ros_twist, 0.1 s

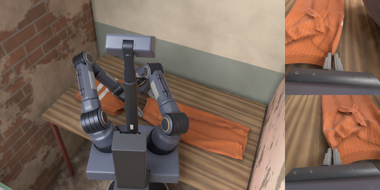R 517 -96 37, -28 -64 -71, -91 41 0, 4. L 353 -17 37, -28 -64 -71, -91 40 0, 7. Base. Camera -759 -82 1340, 70 4 -71, 5 -100 0

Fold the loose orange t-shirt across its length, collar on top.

right_twist: {linear: {x: 0.006, y: 0.014, z: 0.094}, angular: {x: 0.26, y: -0.11, z: 0.00}}
right_gripper: {position: 0.003}
left_twist: {linear: {x: 0.005, y: 0.017, z: 0.095}, angular: {x: 0.24, y: -0.16, z: -0.08}}
left_gripper: {position: 0.002}
cmd_vel: {linear: {x: 0.000, y: 0.000}, angular: {z: 0.00}}
